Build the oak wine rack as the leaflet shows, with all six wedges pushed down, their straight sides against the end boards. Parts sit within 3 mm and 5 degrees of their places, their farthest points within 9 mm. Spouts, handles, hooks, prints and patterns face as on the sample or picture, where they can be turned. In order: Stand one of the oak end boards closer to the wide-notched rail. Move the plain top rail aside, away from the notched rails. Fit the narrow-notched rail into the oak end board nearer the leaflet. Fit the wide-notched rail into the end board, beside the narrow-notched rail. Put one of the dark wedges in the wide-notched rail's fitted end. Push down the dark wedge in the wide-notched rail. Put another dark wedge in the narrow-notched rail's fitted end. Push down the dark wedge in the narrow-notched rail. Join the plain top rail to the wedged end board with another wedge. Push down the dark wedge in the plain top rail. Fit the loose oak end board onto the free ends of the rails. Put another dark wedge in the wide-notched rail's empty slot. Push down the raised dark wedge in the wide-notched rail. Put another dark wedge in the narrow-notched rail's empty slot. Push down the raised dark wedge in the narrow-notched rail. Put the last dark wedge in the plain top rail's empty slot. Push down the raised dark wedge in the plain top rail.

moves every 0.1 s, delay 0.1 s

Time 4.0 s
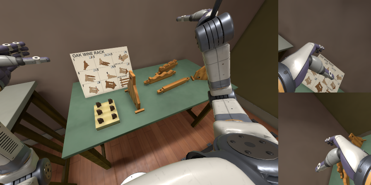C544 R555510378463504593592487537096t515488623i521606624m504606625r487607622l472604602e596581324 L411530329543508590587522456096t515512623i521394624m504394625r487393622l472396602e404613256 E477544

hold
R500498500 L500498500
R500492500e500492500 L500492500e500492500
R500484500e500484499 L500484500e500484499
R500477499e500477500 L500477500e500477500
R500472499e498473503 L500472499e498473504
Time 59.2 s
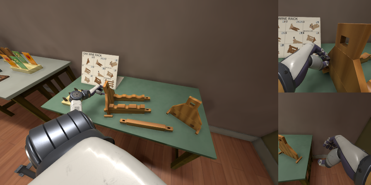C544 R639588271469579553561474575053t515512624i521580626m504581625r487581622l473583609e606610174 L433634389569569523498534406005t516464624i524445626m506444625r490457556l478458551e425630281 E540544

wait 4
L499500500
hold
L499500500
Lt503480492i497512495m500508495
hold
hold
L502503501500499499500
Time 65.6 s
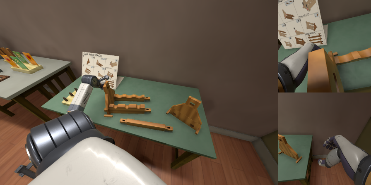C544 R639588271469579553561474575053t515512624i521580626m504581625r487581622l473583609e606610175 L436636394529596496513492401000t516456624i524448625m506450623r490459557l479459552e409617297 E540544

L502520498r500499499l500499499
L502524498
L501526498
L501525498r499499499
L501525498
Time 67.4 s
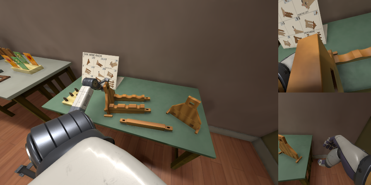C544 R639588272469579553561474575053t515512624i521580626m504581625r487581622l473583609e606610176 L435640395530596498513494401000t516456624i524448625m506450623r490458556l478458551e410618296 E540544

L501523498t500490496i498505498m500501500r500499501
L500515499t499501499i499497500m500494501r500500503l501502502
L498502501496502501500t499514500i501490500m500487501r500502508l500501504
L494490502497501501500t499518501i500486501m500484502r500501506l500502505
L484484504499496501500t499519501i500485501m500486502r500501503l500501504
L476482505500490502500t499509500m500494501r500500502l500500502
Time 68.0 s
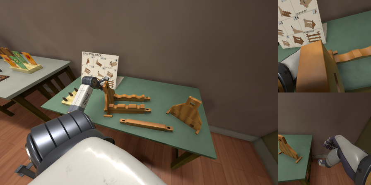C544 R639588271469579553561474575053t515512624i521580626m504581625r487581622l473583609e607610173 L434638393529596494513490401017t515469624i524437625m506436625r490459563l478460556e408616295 E540544

L467488506500482503500t500502500i500497500r500500502l501500502
L462493509501475503500r500500502
L458497509501471503500r500500502l501500502
L456498507501469503500l500500502
L456498505502469503500r500501501
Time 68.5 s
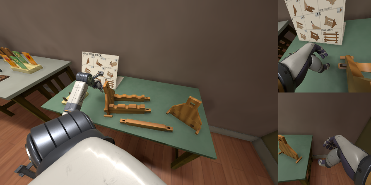C544 R639588271469579553561474575053t515512624i521580626m504581625r487581622l473583609e606610174 L416633397525597505549492413027t515474624i524432626m506433625r490459565l479461559e408615297 E540544

L457498503503469503500
L458499501503469503500
L458500500503468503500e504500505
L459500498504468503500e504500506
L459500496504469503500e504500507
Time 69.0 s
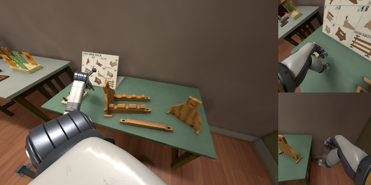C544 R639588271469579553561474575053t515512624i521580626m504581625r487581622l473583609e606610174 L394632399514597521587498451027t515474624i524432626m506433625r490460566l478461560e411616299 E540544

L462501494505470503500e506502507
L463501493505469503500e506501508
L465502492506469503500e507500509
L466501491507470504500e507499510
L468501490507470504500e507499510
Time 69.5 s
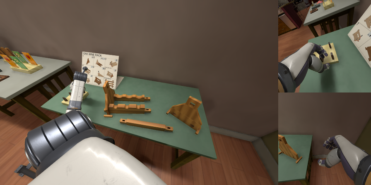C544 R639588271469579553561474575053t515512624i521580626m504581625r487581622l473583609e606610174 L374632396495595532600505503027t515474624i524432626m506433625r490460566l478461560e414616303 E540544

L470501488507470504500e506499512
L472501488508470505500e506498513
L473501487508470506500e506497513
L475500487509470507500e506495514
L478500486509471507500
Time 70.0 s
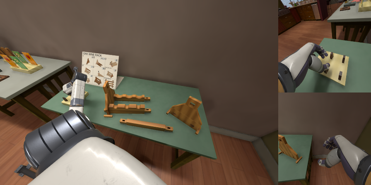C544 R639588271469579553561474575053t515512624i521580626m504581625r487581622l473583609e606610174 L358632390469588535584508553027t515474624i524432626m506433625r490460566l478461560e417615310 E540544

L481500486509471507500
L483501486509471507500
L486501487509472507500
L489501488509474508500
L493502490508478507500
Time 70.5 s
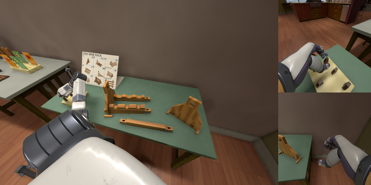C544 R639588271469579553561474575053t515512624i521580626m504581625r487581622l473583609e606610174 L348632382443578527547505588027t515474624i524432626m506433625r490460566l478461560e420611318 E540544

L496504493506483505500
L498510496504489503500
L499515498
L500512499
L500505500500500500500
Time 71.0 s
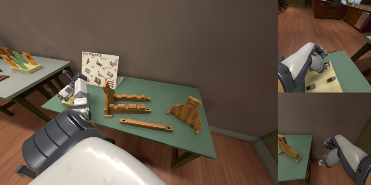C544 R639588271469579553561474575053t515512624i521580626m504581625r487581622l473583609e606610174 L346636379433571519527500596027t515474624i524432626m506433625r490460566l478461560e422609322 E540544

hold
hold
L499505501
L497510502500499500500
L497515502
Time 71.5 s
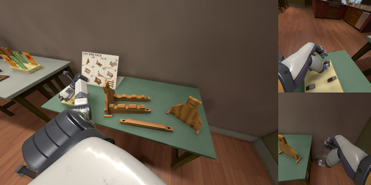C544 R639588271469579553561474575053t515512624i521580626m504581625r487581622l473583609e606610174 L346638380433571519527500596027t515474624i524432626m506433625r490460566l478461560e422609323 E540544

L497516503500499500500
L498515502500499499500
L499511501t500495500i500506500m500505500
L500507499
Lt500495500i500506500m500505500
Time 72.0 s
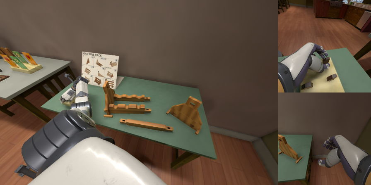C544 R639588271469579553561474575053t515512624i521580626m504581625r487581622l473583609e606610174 L345644380433572517525500597022t515472624i524435626m506435625r490460566l478461560e422607325 E540544

Lt500496500i500506500m500505500
Lt500496500i500506500m500505500
Lt500496500i500506500m500505500
Lt500496500i499507500m500505500
Lt499500500m500505500
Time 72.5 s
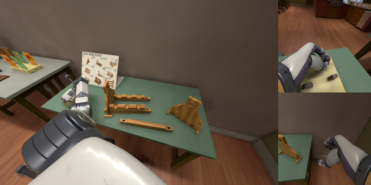C544 R639588271469579553561474575053t515512624i521580626m504581625r487581622l473583609e606610174 L345645380433572518525500597008t515466625i524443626m506442626r490460566l478461560e422607325 E540544

Lt500496499i499504499m500502499
Lt501488496i498506497m500504497r500500498l501500498
Lt502480493i498509496m500507496r500500497
L500500501t502479492i498510495m500508496l501500497
L500498501i498511496m499509496r500500497
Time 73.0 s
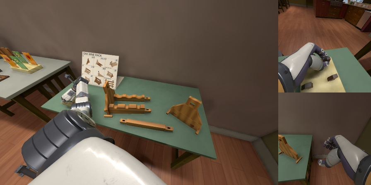C544 R639588271469579553561474575053t515512624i521580626m504581625r487581622l473583609e606610174 L345645380433572518525500597005t515464624i524445626m506444625r490460564l479461558e422607325 E540544

L500492500r500500497l501500497
L500483500i497512496
L500476500r500500497l500500498
L500473500500501500500i497511495l500500498
L499478501500506499500
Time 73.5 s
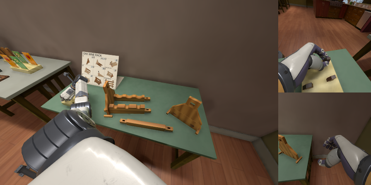C544 R639588271469579553561474575053t515512624i521580626m504581625r487581622l473583609e606610174 L345638380433572518525500597005t515464624i524446626m506444625r490460560l479461554e421607324 E540544

L498486502499512497500r500499498l500499498e492508485
L497492502499519494500e490513478
L497494503498524492500
L500495502498528492500r500499498l500499499
L502495501498529493500
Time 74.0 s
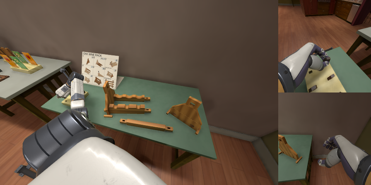C544 R639588271469579553561474575053t515512624i521580626m504581625r487581622l473583609e606610174 L345632382447578534552498585005t515464624i524445626m506444625r490459558l478460552e417613313 E540544

L505495499499530494500
L506495498499531494500r499498499l500499499e491513467
L509495497499531495500e490511467
L511494496500531496500e492509467
L515494495501531497500e494509467
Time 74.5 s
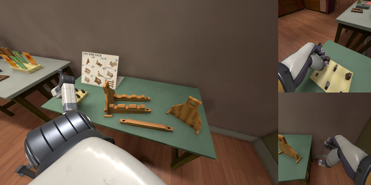C544 R639588271469579553561474575053t515512624i521580626m504581625r487581622l473583609e606610174 L349629382479583552588492547005t515464624i524445626m506444625r490457556l478458551e414619297 E540544

L517493494502531498500e494507467
L520493494502532500500e494506467
L522492493503532501500e495504467
L525492492504531501500e496503467
L528491492505531502500e496501467
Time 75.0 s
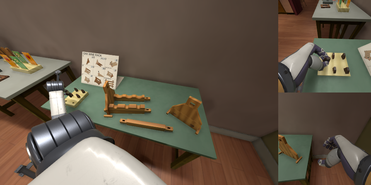C544 R639588271469579553561474575053t515512624i521580626m504581625r487581622l473583609e606610174 L360626380511581557599491494005t515464624i524445626m506444625r490457556l478458551e411622280 E540544

L531491491506531503500e496501468
L534492490507531503500e497500469
L537492489507530503500e498499470
L539493489508530503500
L541494488508530504500
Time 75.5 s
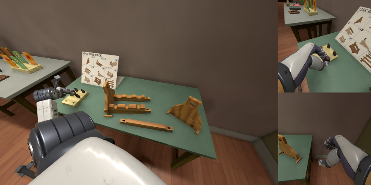C544 R639588271469579553561474575053t515512624i521580626m504581625r487581622l473583609e606610174 L378621375536577553583500444005t515464624i524445626m506444625r490457556l478458551e410622265 E540544

L543494487509530504500
L546494485509530504500
L547496484509530503500
L550497482510530503500
L550498480511530502500
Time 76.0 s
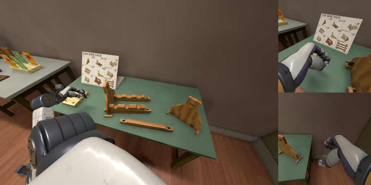C544 R639588271469579553561474575053t515512624i521580626m504581625r487581622l473583609e606610174 L401618367555573541544516412005t515464624i524445626m506444625r490457556l478458551e411621254 E540544

L550499478510529502500e512506491
L547500478510528502500
L541504482508523501500
L533510487506516500500
L523513493503509499500
